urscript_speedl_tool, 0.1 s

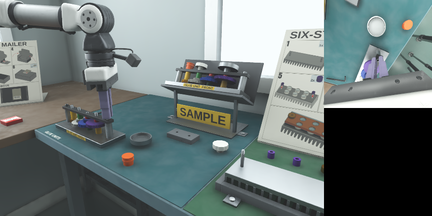R -147 187 564, 0 100 0, -5 0 -100, 8. Base. Camera 269, -1 30 95, 100 4 0

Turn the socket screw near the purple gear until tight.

speedl(in_tool([-0.004, -0.001, 0.000, 0.00, 0.01, 2.00]), a=5)
rq_move(255)
set_base([0.000, 0.000, 0.00])
